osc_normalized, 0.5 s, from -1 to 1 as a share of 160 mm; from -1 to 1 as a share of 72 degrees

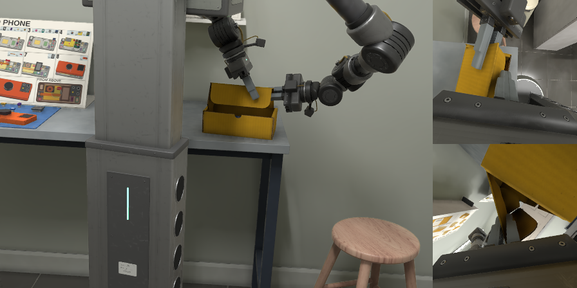R 390 -204 127, 6 98 -17, -71 -8 -70, 8. L 342 -187 133, 3 -50 -86, -100 -6 0, 0. Base. Camera -1236 -452 495, 92 22 -31, 25 -97 5

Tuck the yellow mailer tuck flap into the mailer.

[0.042, 0.003, 0.034, -0.007, 0.079, 0.005, 1.00, -0.083, -0.036, 0.210, 0.000, 0.000, 0.000, 1.00, 0.000, 0.000, 0.000]
